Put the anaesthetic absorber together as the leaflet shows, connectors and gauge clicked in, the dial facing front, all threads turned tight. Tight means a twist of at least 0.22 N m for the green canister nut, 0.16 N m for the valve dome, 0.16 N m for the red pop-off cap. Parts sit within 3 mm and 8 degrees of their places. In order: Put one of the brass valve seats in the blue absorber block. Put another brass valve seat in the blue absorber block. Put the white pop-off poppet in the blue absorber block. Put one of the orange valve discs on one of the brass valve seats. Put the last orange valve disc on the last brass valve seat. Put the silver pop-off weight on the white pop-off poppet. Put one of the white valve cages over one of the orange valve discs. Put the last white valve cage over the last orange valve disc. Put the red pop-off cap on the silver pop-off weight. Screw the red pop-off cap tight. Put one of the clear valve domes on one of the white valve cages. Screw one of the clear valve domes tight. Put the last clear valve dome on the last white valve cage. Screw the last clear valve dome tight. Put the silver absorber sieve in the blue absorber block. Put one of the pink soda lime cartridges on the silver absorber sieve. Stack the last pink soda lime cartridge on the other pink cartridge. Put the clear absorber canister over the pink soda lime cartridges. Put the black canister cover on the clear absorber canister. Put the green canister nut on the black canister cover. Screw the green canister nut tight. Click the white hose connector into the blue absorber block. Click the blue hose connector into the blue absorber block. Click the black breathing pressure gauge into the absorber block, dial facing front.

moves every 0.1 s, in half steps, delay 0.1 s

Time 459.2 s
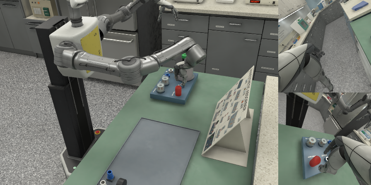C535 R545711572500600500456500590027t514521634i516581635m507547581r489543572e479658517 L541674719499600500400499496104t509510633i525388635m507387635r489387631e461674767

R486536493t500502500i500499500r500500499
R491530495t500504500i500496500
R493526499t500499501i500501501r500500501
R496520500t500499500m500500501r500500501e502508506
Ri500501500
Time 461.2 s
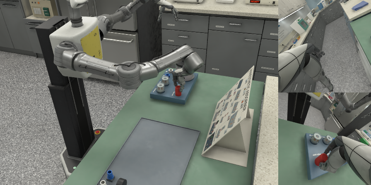C535 R543721571500600500458500591015t515528634i516572635m507547577r489543568e477662513 L541674719499600500400499496104t509510633i525388635m507387635r489387631e461674767

R496498495500596500500t502527491m500500497r500500497e444480420
R496498495500606500500t502528491i504474491m500500497r500500497
R497498497502584499500t503528491m500500497r500501497
R493496499504542498500t503528491m500500497r500501497
Rt503528491m500500497r500501497
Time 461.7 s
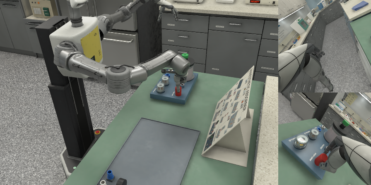C535 R543721571500600499531501595015t515528634i518572635m507547572r489544563e466656498 L541674719499600500400499496104t509510633i525388635m507387635r489387631e461674767

Rt503528491m500501497r500501498
Rt503528491
R497498497499520498500t503528491m500501498r500502499
R496498495499554498500t503528491m500501499
R496498495500574500500t504528491
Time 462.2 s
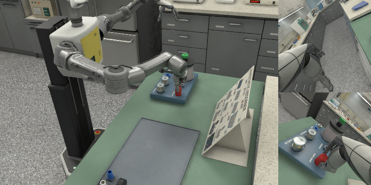C535 R543721571500600499543501591016t515528634i519572635m507548568r489546561e463654496 L541674719499600500400499496104t509510633i525388635m507387635r489387631e461674767

R495498498502554499500t504528491
R492498501502522499500t504527491i502473490
R496498500t504527491
Rt504527491
Rt504524493i503477493
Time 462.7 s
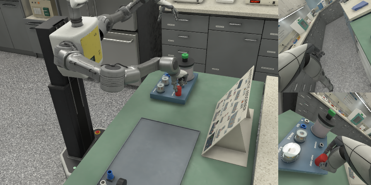C535 R542721571500600500567500574016t515528634i517572635m507549568r489547560e462652494 L541674719499600500400499496104t509510633i525388635m507387635r489387631e461674767

Rt501510498i501490498
Rt500499500i501500500
Ri500501500
hold
Rt500499500i500500499
Rt500498500i500501500
Rt499494500i499505500m500499502r500499502
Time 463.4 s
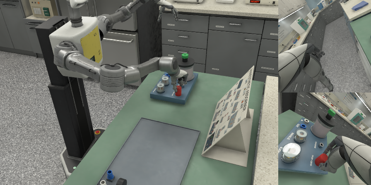C535 R542721571500600500568500573020t514526634i517575635m507549568r489547560e462652494 L541674719499600500400499496104t509510633i525388635m507387635r489387631e461674767

Rt499496500i499506500m500499506r500498505
Ri499504500m500499506r500499506
Ri500501500m500500507r500499506
Ri500499500m499500506r500499505
R497498499499498498500m499500505r500498505
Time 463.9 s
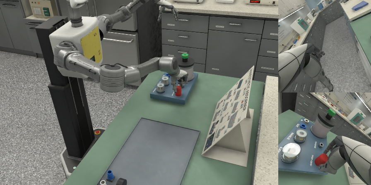C535 R542721571500600500568500573026t514522634i517580635m507547577r489545568e462652494 L541674719499600500400499496104t509510633i525388635m507387635r489387631e461674767

Rt500501500m500500503r500499503
R497498499500502500500m500500502
hold
hold
R497478499t500501500
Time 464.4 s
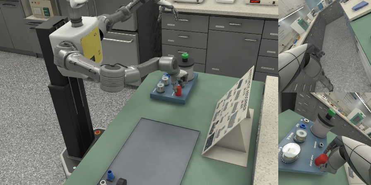C535 R542721571500600500568500573025t514522634i517580635m507547580r489543571e462652494 L541674719499600500400499496104t509510633i525388635m507387635r489387631e461674767

R497456497t500503500i500497500
R492434492t500508499i500493499m500500498r500500498
R486424482t500501500i500499500m500500501r500500501
R470436456500498500500t500498500m500500501r500500501
R452464427
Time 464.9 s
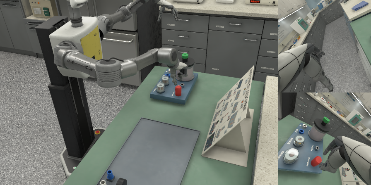C535 R539705566501600499568500573020t514526634i517577635m507547580r489543571e456643490 L541674719499600499400499496104t509510633i525388635m507387635r489387631e461674767

R444484411500494500500
R442496405499490498500
R440500406497490499500e423492457
R438500407497490499500e421490462
R440500406498490501500e420492467
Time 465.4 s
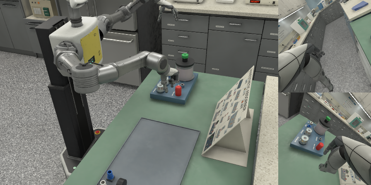C535 R524703542503600498562499578023t514524634i517578635m507547580r489544572e433640477 L541674719499600500400499496104t509510633i525388635m507387635r489387631e461674767

R440500406498490501500
R440500406497490499500
R440500406497490499500
R439502404498490501500
R440502406500490500500
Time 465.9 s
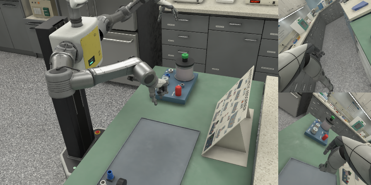C535 R508703516505600497555499584023t514524634i517578635m507547580r489544572e411640471 L541674719499600500400499496104t509510633i525388635m507387635r489387631e461674767

R441500408499490498500e439490494
R442500405497490499500e445486498
R440500406498490501500
R440502406498490501500
R440500406497490499500
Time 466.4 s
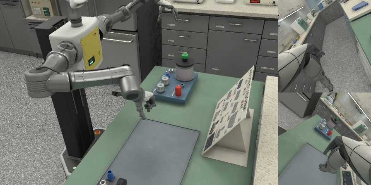C535 R492703491508600497546499589023t514524634i517578635m507547580r489544572e394637470 L541674719499600500400499496104t509510633i525388635m507387635r489387631e461674767

R440500406497492499500
R440500406497492499500
R440502406497490499500
R442502405498490501500
R441502403500490500500
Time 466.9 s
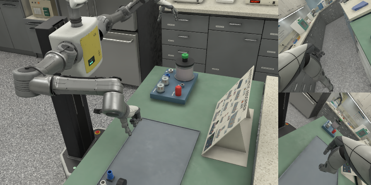C535 R476703466511599496538499592023t514524634i517578635m507547580r489544572e385636471 L541674719500600500400499496104t509510633i525388635m507387635r489387631e461674767

R440502406499490498500
R438502407497490499500e504502498
R438500407497490499500e512504497
R441500408497490499500e518510497
R441502408497490499500
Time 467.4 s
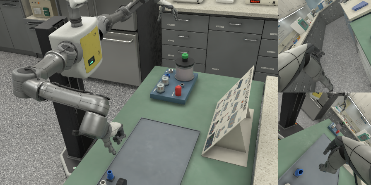C535 R460703440514599497529499596023t514524634i517578635m507547580r489544572e385637470 L541674719500600500400500496104t509510633i525388635m507387635r489387631e461674767

R444508409498492501500
R451530425498494501500
R464552446
R479562470
R492562491
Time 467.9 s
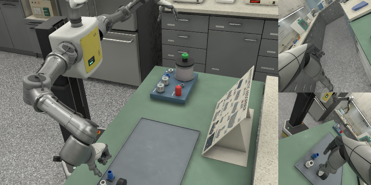C535 R450712423515599498524498597023t514523634i517578635m507547580r489544572e394646468 L541674718500600500400500496104t509510633i525388635m507387635r489387631e461674767

R496552500
R496538502
R499520503
hold
hold
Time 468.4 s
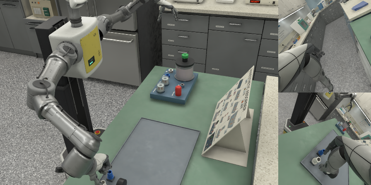C535 R449721423514599497524499597023t514523634i517578635m507547580r489544572e395650468 L541674718500600500400500496104t509510633i525388635m507387635r489387631e461674767

hold
hold
hold
R500498504
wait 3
R498498501500498500500t501503500i500497500
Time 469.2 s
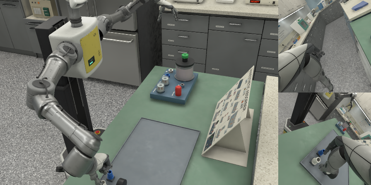C535 R450721423514599497525499597023t514523634i517578635m507547580r489544572e394650468 L541674718500600500400499496104t509510633i525388635m507387635r489387631e461674767

R498500501t501505500i500496500
R495518504i500495500
R493536505497500499500t500501500i499498500
R493540503t500506499i500493499m500500499r500500499
R494536502t500500501i500499500m500500499r500500499e513510499
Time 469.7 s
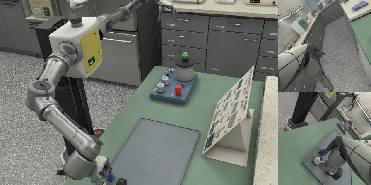C535 R449728423515599496524500597016t515528634i516573635m507547580r489544572e394652468 L541674718500600500400499496104t509510633i525388635m507387635r489387631e461674767

R496530502t500503499i500496499e513510501
R498520501t501511497i502488497m500500498r500500498
R499510503t500499500i499500500m500500501r500500501
Rt499497501r500500501
Ri498505501
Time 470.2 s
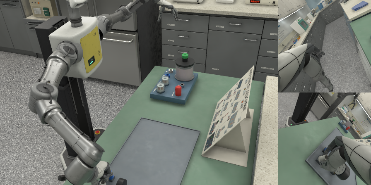C535 R449733423515599496524500597012t515531634i517570635m507547580r489543571e396654467 L541674719500600500400500496104t509510633i525388635m507387635r489387631e461674767

hold
Rt500501500i500499500
Rt501505500i501496500
hold
Rt501504500i500496500
Rt500499500i499500500
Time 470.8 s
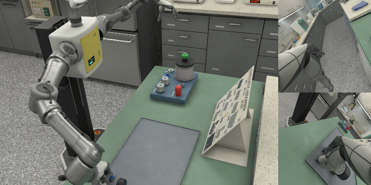C535 R449733423515599496524500597009t516533634i517569635m507547580r489544571e396654467 L541674718500600500400500496104t509510633i525388635m507387635r489387631e461674767

Rt501510497i501490497m500500498r500500499
Rt502520493i503480493m500500496r500500497
Rt503528489i505474489
R498492501t503526490m500500497r500500497
R499468503t502526490i504474489m500500497r500500497
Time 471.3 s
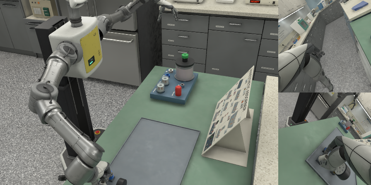C535 R449733423515599496524500597005t516536633i520567635m507547576r489544568e396654467 L541674718499600500400499496104t509510633i525388635m507387635r489387631e461674767

R499438507t502526490m500500497r500500497
R504414520t503526490m500500497r500500497
R512406534t503526490m500500497r500501497
R522416556t504526490m500500497r500501497
R530432576t504526490m500500497r500501497
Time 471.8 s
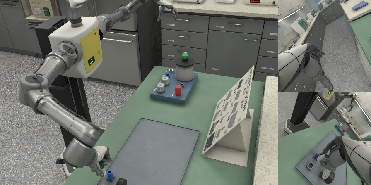C535 R452712431515599495524501597005t516536633i523566635m507547572r489544563e387642469 L541674719499600500400499496104t509510633i525388635m507387635r489387631e461674767

R534452590
R536468595m500501497r500501498
R540480598
R541488600
R540494603502500499500
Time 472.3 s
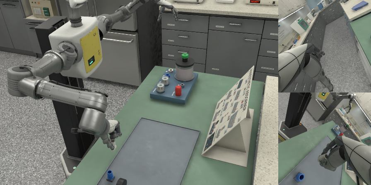C535 R462704456514599495524501597006t516536634i523566635m507548568r489546561e379635472 L541674719499600500400499496104t509510633i525388635m507387635r489387631e461674767

R540498603
R541500602
R541500600t507526490r500501500e519496498
R539500601t507526490
R540498603t508526490
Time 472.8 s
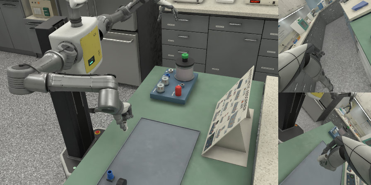C535 R474704484514599495524501597005t516536634i523566635m507548568r489546560e381634472 L541674719499600500400499496104t509510633i525388635m507387635r489387631e461674767

R540498603t508526490
R541498602t508526489i499474488
R541500600t509526489
R541500602t509526490i501474489
R541498600t509526490i504476491
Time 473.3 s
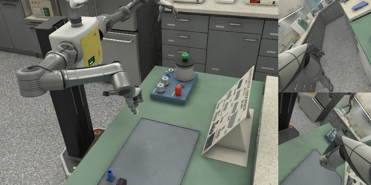C535 R485704511514599495524502597006t516536634i517567635m507548568r489547561e393637470 L541674719499600500400499496104t509510633i525388635m507387635r489387631e461674767

R541498600t509526489e569512499
R541500600t509526489e575510503
R540500603t509525490i505475490
R540500603t508524490i505474489
R541500600t508524491
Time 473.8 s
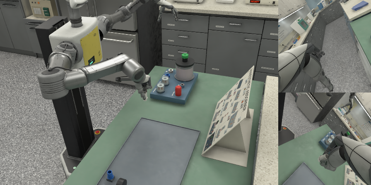C535 R497704539514599495524502597005t516537633i520568636m507548568r489547561e413641471 L541674719499600500400499496104t509510633i525388635m507387635r489387631e461674767

R541500600t508524491i502472488
R539500601t508524490i502473488e595510529
R540498603t509525490
R541498602t509525490i500472487
R541500600t509525490i492471486
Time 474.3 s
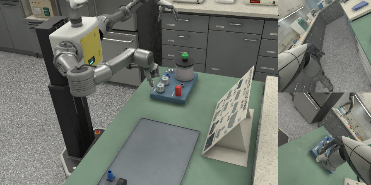C535 R509704566514599495524502597004t516537633i529565635m507548568r489547561e439644479 L541674719499600500400499496104t509510633i525388635m507387635r489387631e461674767

R540500598t510525490i493471486
R539500601t511526490i501474489e589512560
R541500600t511526490i502475490e585508566
R541500600t511526489i504476490e581510572
R541500600t511526489e577510578
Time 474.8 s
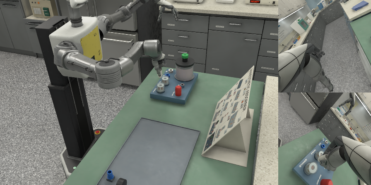C535 R520704593514599495524501597006t516536633i516567635m507548568r489547561e463646496 L541674719499600500400499496104t509510633i525388635m507387635r489387631e461674767

R541500600t511526490e573510584
R539502601t511525490e567514586
R539506601t511525490e559514588
R540512598t511525490e555518594
R537520591t511525490i505475490e546524587
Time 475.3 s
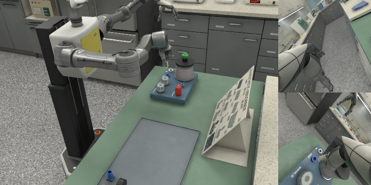C535 R532706621514599495524502597006t516536633i516567635m507548568r489547561e481649520 L541674719499600500400499496104t509510633i525388635m507387635r489387631e461674767

R532526580t511525490e536522578
R524538561t511525490i504474489
R516540543t510525490i500472487
R508540523t511525490
R503534507t511525490
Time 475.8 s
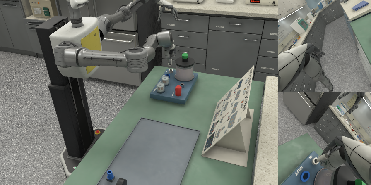C535 R538715636514599495524501597005t516536633i520567635m507548568r489547561e487655535 L541674719499600500400499496104t509510633i525388635m507387635r489387631e462674767

R499520503t511525490i501473488
Rt512525490
R497500499t512525490
R497498499502500499500t512525490i496471486
Rt513525490
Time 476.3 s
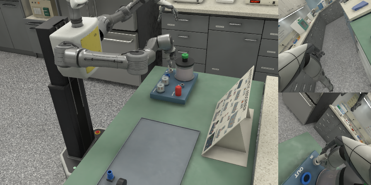C535 R538718636515599496524501597005t516537633i526566635m507548568r489547561e487658535 L541674719499600500400499496104t509510633i525388635m507387635r489387631e462674767

Rt513525490
R498502496t513526490i501474489
R499506494t513526489i503475490
R498508494t513526489i504476490
R497508497t513526489
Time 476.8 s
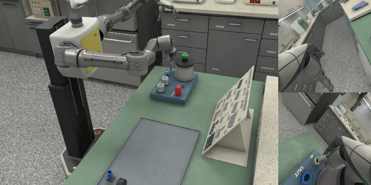C535 R539719636515599496524500597006t516536633i516567635m507548568r489547561e487659535 L541674719499600500400499496104t509510633i525388635m507387635r489387631e462674767

R497508499t513525490
R497508499t513525490
R497508499t513525490
R497508497t513525490
R497508497t513525490
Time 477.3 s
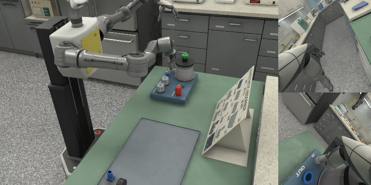C535 R539722636515599496524500597005t516537633i516568635m507548568r489547561e487661535 L541674719499600500400499496104t509510633i525388635m507387635r489387631e462674767

R497508499t513525490i505474490
R497508499t513524490
R497508499t513524490i504474489
R496510500t512524490i500471487
R495512498t513524490
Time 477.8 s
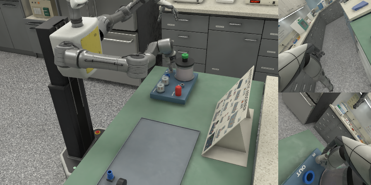C535 R539724636515599496524500597005t516536633i521567635m507548568r489547561e487662535 L541674719500600500400499496104t509510633i525388635m507387635r489387631e462674767

R497496499t513525490i501473488
Rt513526490i501474489
Rt513526490i503475490
Rt513526490
Rt513525490i497471487
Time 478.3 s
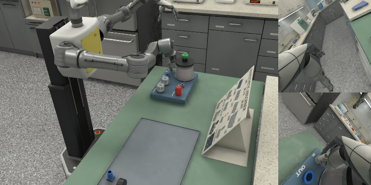C535 R539724636515599496524500597006t516536633i516567635m507548568r489547561e487662535 L541674719499600500400499496104t509510633i525388635m507387635r489387631e462674767

Rt513526489i504476490
R497502499t513525490i504475490
R497510499t513525490
R497516499t513525490
R497522499t513525490
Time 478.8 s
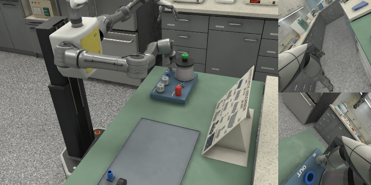C535 R539724636515599496524500597006t516536633i516567635m507548568r489547561e487663535 L541674719500600500400500496104t509510633i525388635m507387635r489387631e462674767

R499526498t513525490
Rt503525490i505474489
R498514496t503526490
R498500496t503526490
R499492498t503526490
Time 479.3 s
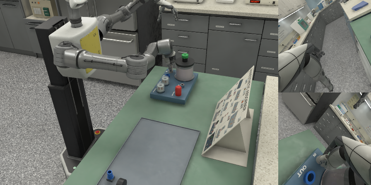C535 R539725636515599496524500597006t516536633i517567635m507548568r489547561e487663535 L541674719499600500400499496104t509510633i525388635m507387635r489387631e462674767

Rt502526490
R497494497t503526490i504475490
Rt503526490
Rt503526490
R497498499t503525490i504474489
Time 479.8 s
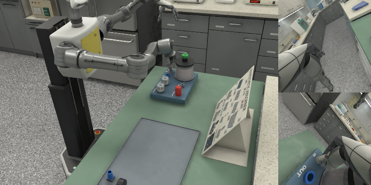C535 R539724636515599496524500597006t516536633i518567635m507548568r489547561e487662535 L541674719499600500400499496104t509510633i525388635m507387635r489387631e462674767

Rt503525490
Rt503525490
Rt503525490
Rt503525490
R497498499500500500500t504525490
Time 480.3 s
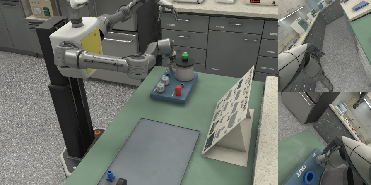C535 R539724636515599496525500597006t516536633i522567635m507548568r489547561e487663535 L541674719499600500400499496104t509510633i525388635m507387635r489387631e462674767

hold
hold
hold
R495496498498496501500t504521493i498478491
R493496499498494501500t502508498i499492498
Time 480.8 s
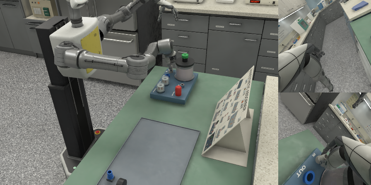C535 R539724636515599497524500597006t516536633i522567635m507548568r489547561e487663535 L541674719499600500400499496104t509510633i525388635m507387635r489387631e462674767

R496496500498498501500t500499500i501500500
Ri502501500
R495496498
R495496498500498500500t500500499i501500500
R497498499500500500500i501500500
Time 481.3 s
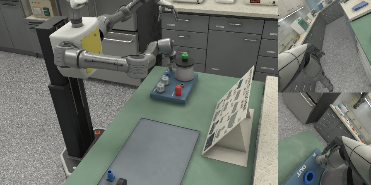C535 R539724636515599496523500597009t516534634i523569636m507548568r489547561e487662535 L541674719499600500400499496104t509510633i525388635m507387635r489387631e462674767

R497496499t500499500
R497480499500502500500
R497458499
R497432497
R494416492t500498500i498501500m500499503r500499503
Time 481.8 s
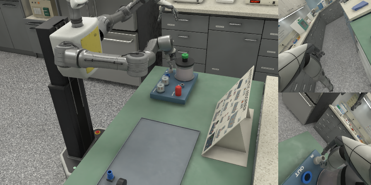C535 R539715636515599496524500597010t516533633i523569636m507548568r489547561e487657534 L541674719499600500400499496104t509510633i525388635m507387635r489387631e462674767

R482418462t500497500i497502500m500499506r500498506
R468430429i495502500m500500508r500497507e472452434
R457458399500498500500t500498501i496501500m500500507r500498507e456466408
R452486382i497501500m500500506
R449500376499498503500i498500500m500500504r500500503
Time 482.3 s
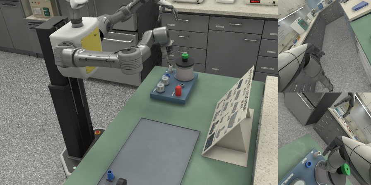C535 R530701615516599496523500597014t515530634i518571636m507547577r489543570e477647514 L541674719499600499400499496104t509510633i525388635m507387635r489387631e462674767

R449500376499496503500
R447500377i499500500
R447502375499498503500m500500501e411492410
R447502377499498503500e406488418
R447500377499496503500e401492425
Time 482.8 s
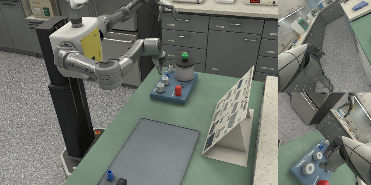C535 R516701582516599497521500598014t515529634i517572636m507547580r489543571e453646488 L541674719500600499400499496104t509510633i525388635m507387635r489387631e461674767

R447502377e399490437
R448502374499498503500
R448500374499496503500
R447500377
R449502376499498503500
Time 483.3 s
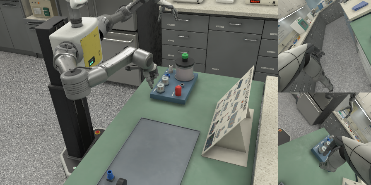C535 R502701548516599498518500598014t515529634i517572636m507547580r489543571e423644473 L541674719499600499400499496104t509510633i525388635m507387635r489387631e462675767

R448502374498498501500e400482480
R448500374498498501500e408480487
R447500375499496503500e414482493
R448502374
R448502374499498503500
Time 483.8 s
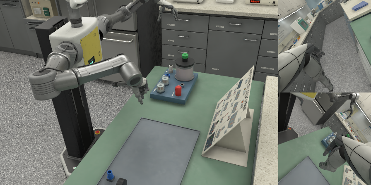C535 R488701515516599498515499599014t515529634i517572636m507547580r489544571e397639470 L541674719499600499400499496104t509510633i525388635m507387635r489387631e462675767

R448500374499498503500
R448500374499498503500
R449502376499498503500
R447502377499496503500
R447500377
